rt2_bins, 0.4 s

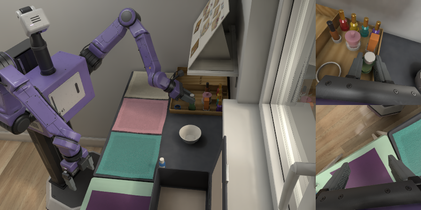R 427 -285 889, 0 0 -100, 0 100 0, 94. L 589 360 841, 70 37 -62, 47 -88 0, 29. Base. Camera 1075 -710 1829, -41 63 -66, 87 49 -7

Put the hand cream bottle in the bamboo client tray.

0 128 128 128 128 128 128 0 128 128 120 128 128 128 182 128 128 128
